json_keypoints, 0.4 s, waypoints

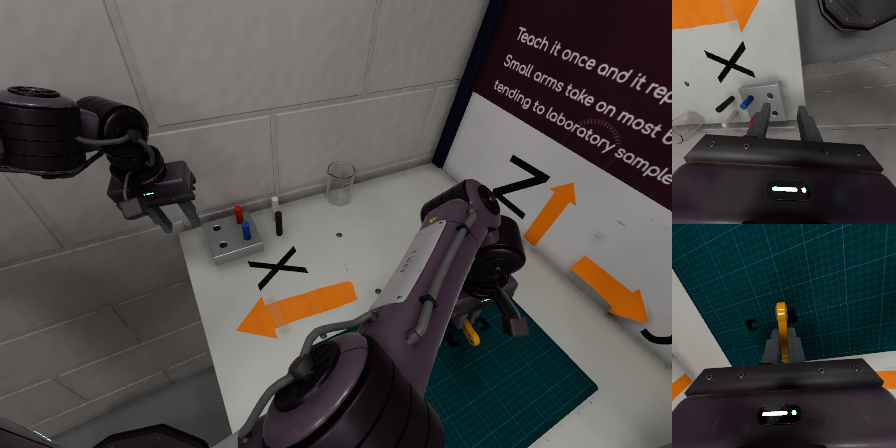R 502 -575 854, 5 -16 -99, -54 82 -17, 10. L 467 -42 933, 18 -8 -98, -48 86 -16, 38. Camera 149 -392 1378, 68 14 -72, 29 -95 9
{"right": {"points": [495.2, -554.9, 972.3, 509.6, -586.8, 856.6, 493.5, -562.3, 851.6]}, "left": {"points": [445.8, -31.8, 1050.5, 453.3, -16.4, 928.2, 481.2, -66.9, 937.5]}}

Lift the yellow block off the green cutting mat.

{"right": {"points": [491.3, -482.9, 974.7, 506.8, -503.6, 857.1, 490.0, -493.1, 854.7]}, "left": {"points": [424.9, -40.4, 1044.6, 433.9, -35.2, 921.5, 469.8, -78.9, 936.1]}}
